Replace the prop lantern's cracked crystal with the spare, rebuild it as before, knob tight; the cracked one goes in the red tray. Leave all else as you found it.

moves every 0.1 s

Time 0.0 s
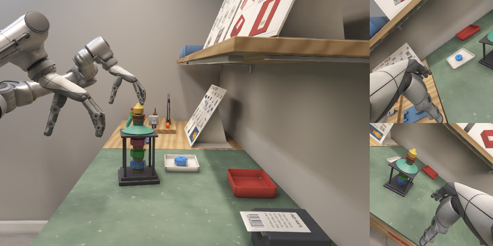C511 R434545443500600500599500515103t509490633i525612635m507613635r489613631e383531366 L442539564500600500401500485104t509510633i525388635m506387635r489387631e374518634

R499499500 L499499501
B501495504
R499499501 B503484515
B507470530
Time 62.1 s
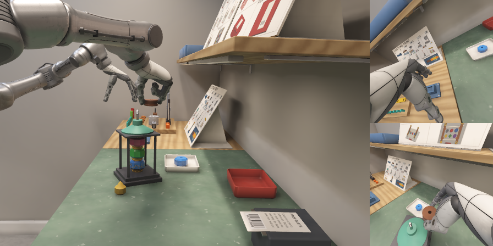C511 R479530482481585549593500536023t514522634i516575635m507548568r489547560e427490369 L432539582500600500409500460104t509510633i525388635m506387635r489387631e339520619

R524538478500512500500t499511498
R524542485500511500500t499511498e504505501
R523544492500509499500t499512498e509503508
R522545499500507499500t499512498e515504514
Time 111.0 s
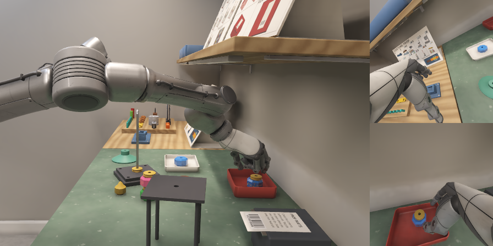C511 R553574471524585547589500454031t513518634i517584635m507547580r489543572e453511404 L432539582500600500409500460104t509510633i525388635m506387635r489387631e339520619

R510515514t501505500i500496500
R508514513500501499500t501505500
R505510510t501504500i500496500
R503505507t501503500i500496500
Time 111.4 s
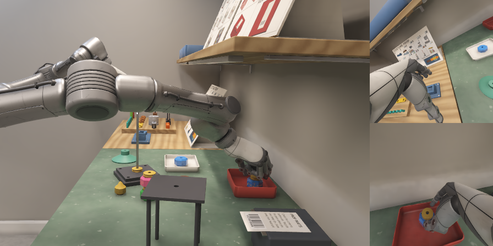C511 R557580477525585547588500453025t514523634i516580635m507547580r489543572e455517411 L432539582500600500409500460104t509510633i525388635m506387635r489387631e339520619

R501502504t501503500i500496500
Rt501503500i500496500
Rt501503500i500496500
Rt501503500i500496500
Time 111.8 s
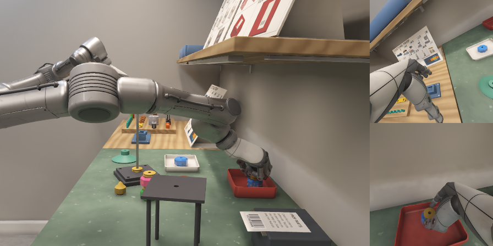C511 R558581478525585547588500453018t515526634i517575635m507547580r489543572e456518413 L432539582500600500409500460104t509510633i525388635m506387635r489387631e339520619

Rt501503500i500496500
Rt500499500i499500500
Rt500504499i500496499m500500499r500500498
Rt500505499i500495499m500500496r500500497
Rt501506499r500500497
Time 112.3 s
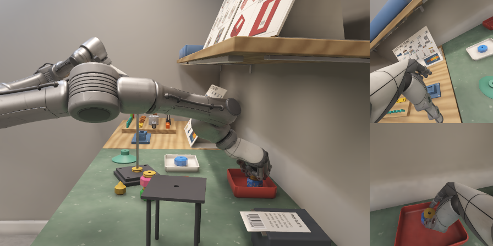C511 R558581478525585547588500453017t515527634i516574635m507547579r489544570e456518413 L432539582500600500409500460104t509510633i525388635m506387635r489387631e339520619

R499494499t500505499i501495499m500500497r500500497
R499488499t500506499m500500497r500500497
R498482500t500505499m500500497r500500497
R498480500t500505499m500500497r500501497
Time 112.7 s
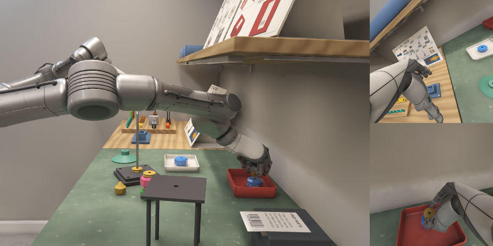C511 R558577478525585547588500453017t515527634i517574635m507547574r489544566e455516412 L432539582500600500409500460104t509510633i525388635m506387635r489387631e339520619

R499484500
R499489499
R499495499
hold
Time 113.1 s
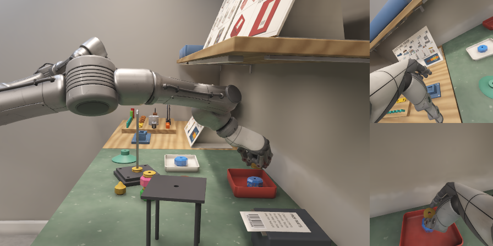C511 R558572478525584547588500453017t515527634i517574635m507547573r489545564e455514412 L432539582500600500409500460104t509510633i525388635m506387635r489387631e339520619

hold
Lm500501500
Li497500500m499516499r500509501
Li494500500m498543486r499540495
Li493500500m500559462r500566467
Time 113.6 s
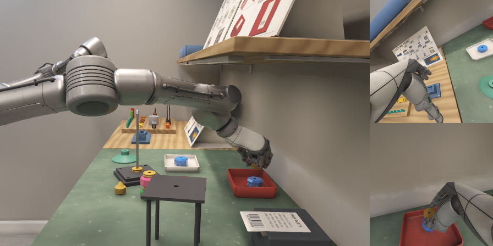C511 R558572478525585547588500453017t515527634i517574635m507547573r489545564e455514412 L432539582500600500409500460097t509510633i522388635m505407633r488401632e339520619

Li494500500m501546449r500556446
Lm502522461r502528451
hold
Lm500501494r501501492
